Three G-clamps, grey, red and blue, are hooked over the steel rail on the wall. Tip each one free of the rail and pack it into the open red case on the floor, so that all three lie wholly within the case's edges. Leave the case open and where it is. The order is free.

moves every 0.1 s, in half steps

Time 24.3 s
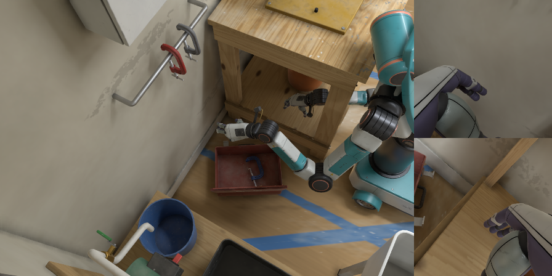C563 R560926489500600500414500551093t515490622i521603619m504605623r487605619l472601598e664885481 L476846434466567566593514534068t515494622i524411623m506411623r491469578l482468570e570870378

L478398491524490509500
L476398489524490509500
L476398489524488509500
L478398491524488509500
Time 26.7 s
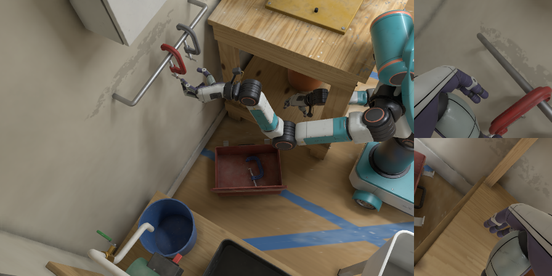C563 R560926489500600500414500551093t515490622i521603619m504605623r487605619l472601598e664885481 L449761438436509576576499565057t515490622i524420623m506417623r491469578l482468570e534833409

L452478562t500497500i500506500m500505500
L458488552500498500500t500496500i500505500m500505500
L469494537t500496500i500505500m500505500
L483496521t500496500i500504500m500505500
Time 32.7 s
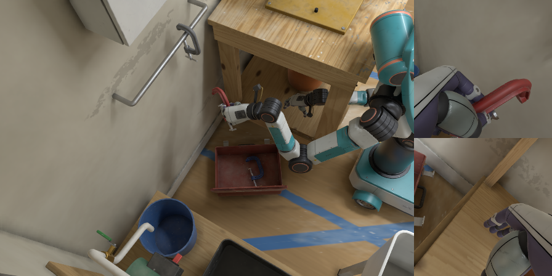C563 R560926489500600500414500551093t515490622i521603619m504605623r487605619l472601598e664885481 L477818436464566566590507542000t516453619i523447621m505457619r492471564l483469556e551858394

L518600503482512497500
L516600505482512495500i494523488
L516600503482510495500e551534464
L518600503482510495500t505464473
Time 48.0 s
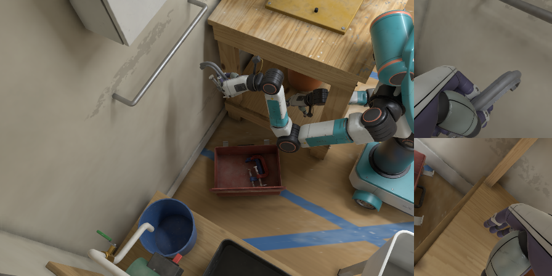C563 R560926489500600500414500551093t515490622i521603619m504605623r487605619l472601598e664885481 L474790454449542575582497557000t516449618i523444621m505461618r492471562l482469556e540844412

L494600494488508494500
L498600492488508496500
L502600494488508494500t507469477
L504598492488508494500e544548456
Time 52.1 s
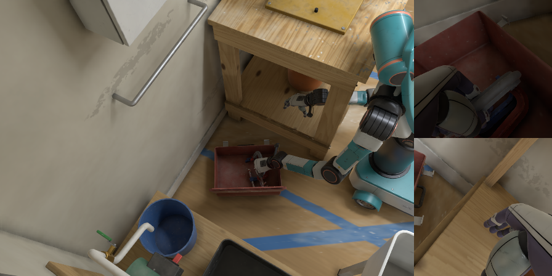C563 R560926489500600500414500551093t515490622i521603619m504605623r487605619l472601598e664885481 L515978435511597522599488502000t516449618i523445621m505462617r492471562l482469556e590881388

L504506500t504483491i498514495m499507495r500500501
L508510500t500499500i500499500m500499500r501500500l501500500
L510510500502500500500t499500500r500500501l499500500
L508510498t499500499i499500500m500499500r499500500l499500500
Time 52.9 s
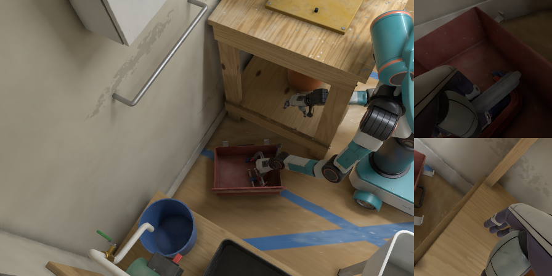C563 R560926489500600500414500551093t515490622i521603619m504605623r487605619l472601598e664885481 L518981436511597522599488501000t517453618i523441622m505460617r492472561l481470556e591882390

L500502496t497521503i501486501m501478505r499498514l501499509
L498498498502500500500t497526503i500488500m501477505r499498511l501499506
L498488500t498525501i500489500m501481503r499499505l500499507
L498474500t499523499i500490500m500484501r500498505l500499506e503496476
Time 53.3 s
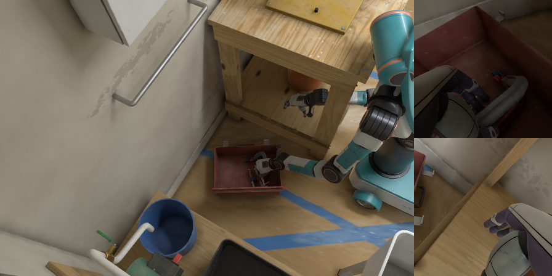C563 R560926489500600500414500551093t515490622i521603619m504605623r487605619l472601598e664885481 L518981436511597523599488501038t514482622i524425623m506433623r491470573l482469565e592882389

L498458500t500519497i500489500m500487500r500499503l500499502
L496444498t500514497i500489500m500488500r500499503l500499502
L496430500t501505500i500489499m500489500l500499503
L494416498t501496502i500492499m500491500
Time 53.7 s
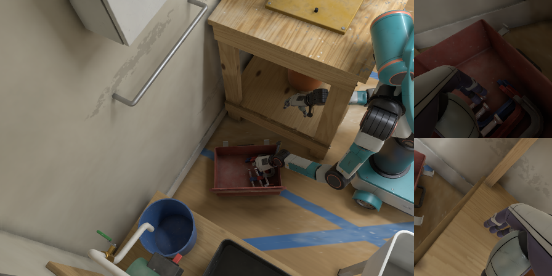C563 R560926489500600500414500551093t515490622i521603619m504605623r487605619l472601598e664885481 L517969435511597523599488502073t514502620i524411623m506416623r491469578l482468569e594881381

L496406496t501493502i500497499
L500404490t500494501
L501404484i500502501e502482446
L503404480i500502501e500478444
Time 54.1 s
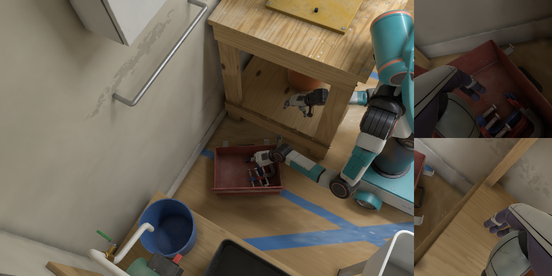C563 R560926489500600500414500551093t515490622i521603619m504605623r487605619l472601598e664885481 L517948433511597523599488502070t515494622i524408622m506411623r491469578l482468570e596878370

L505406476i500503501e500478448
L507412476e498478454
L505426480
L503438484
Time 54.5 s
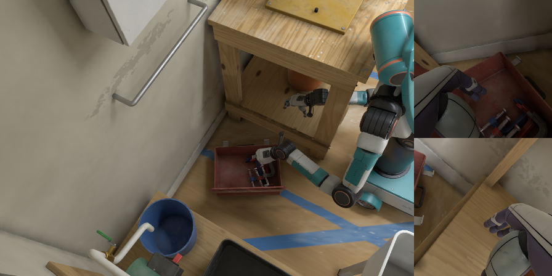C563 R560926489500600500414500551093t515490622i521603619m504605623r487605619l472601598e664885481 L518929428511597523599488502068t515494622i524411623m506411623r491469578l482468570e597873359

L504456488
L502472494
L500486498
hold
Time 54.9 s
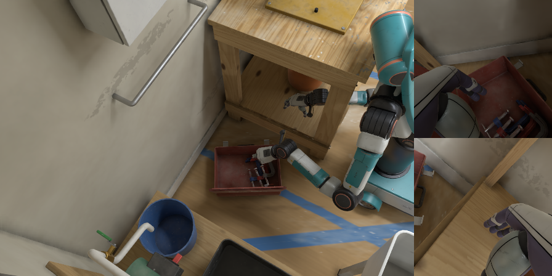C563 R560926489500600500414500551093t515490622i521603619m504605623r487605619l472601598e664885481 L518922427511597523599488501068t515494622i524411623m506411623r491469578l482468570e596871356

L500500500
hold
hold
hold
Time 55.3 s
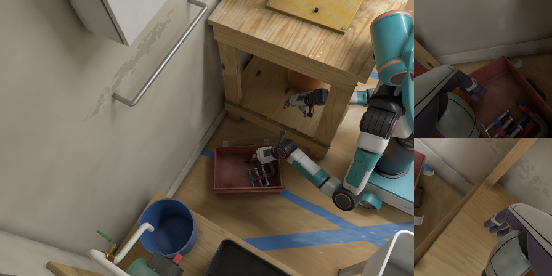C563 R560926489500600500414500551093t515490622i521603619m504605623r487605619l472601598e664885481 L518922426511597523599488501068t515494622i524411623m506411623r491469578l482468570e596871356

hold
hold
hold
hold
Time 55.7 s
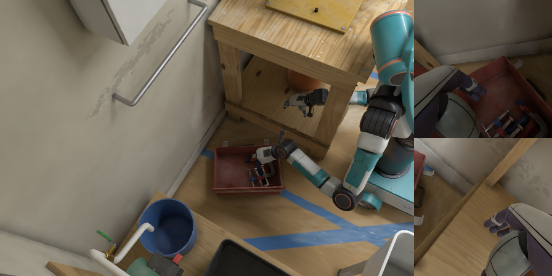C563 R560926489500600500414500551093t515490622i521603619m504605623r487605619l472601598e664885481 L518922427511597523599488501068t515494622i524411623m506411623r491469578l482468570e596871356

done
